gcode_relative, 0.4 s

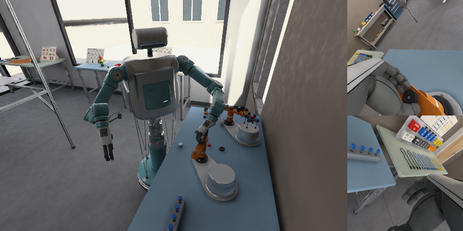R 450 -395 253, 0 0 -100, 98 -20 0, 59, tips 15 10 124, 21 84 125, 4 84 126. L 508 125 173, 0 0 -100, -28 96 0, 33, tips 17 -22 124, 21 -70 125, 4 -71 125. Base. Camera 1155 -378 852, -77 37 -53, 45 89 -3

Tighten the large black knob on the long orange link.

T1 G91 G1 X0.0 Y0.0 Z0.0 A0.0 B0.0 C0.0 S59.1
T2 G91 G1 X2.9 Y0.0 Z-3.0 A0.0 B0.0 C0.0 S23.9
T2 M100 (thumb) -0.2 -2.2 0.1
T2 M100 (index) 0.0 3.9 0.1
T2 M100 (middle) -0.1 8.0 0.0
